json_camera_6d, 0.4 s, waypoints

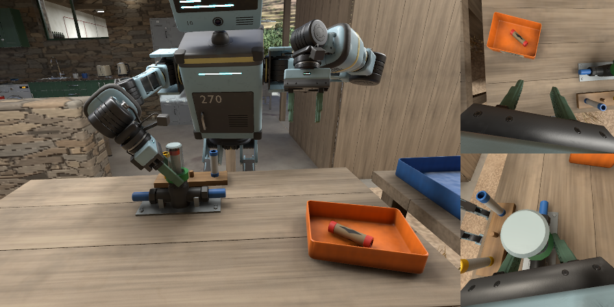R -142 58 659, 59 66 46, 32 33 -89, 57. L 192 -93 652, -6 100 -1, -97 -5 24, 55. Camera 380, -3 -93 -36
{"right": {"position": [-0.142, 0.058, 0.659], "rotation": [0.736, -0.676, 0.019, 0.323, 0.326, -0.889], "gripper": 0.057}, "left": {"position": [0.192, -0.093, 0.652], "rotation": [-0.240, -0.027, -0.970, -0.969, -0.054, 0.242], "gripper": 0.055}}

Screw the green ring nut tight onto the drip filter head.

{"right": {"position": [-0.144, 0.058, 0.660], "rotation": [0.786, -0.572, -0.234, -0.014, 0.363, -0.932], "gripper": 0.044}, "left": {"position": [0.191, -0.092, 0.652], "rotation": [-0.240, -0.027, -0.970, -0.969, -0.054, 0.242], "gripper": 0.055}}
